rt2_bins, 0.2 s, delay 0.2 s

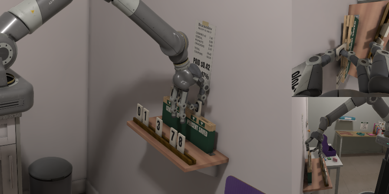R 793 -154 1070, 45 -5 -89, -89 9 -46, 5, tips 0 -18 176, 30 95 176, 0 11 177, -30 95 176. Camera -416 -1458 1734, 56 75 -35, 82 -58 6

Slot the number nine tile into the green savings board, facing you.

0 128 128 127 128 128 128 255 128 128 128 128 128 128 128 128 128 128 128 128
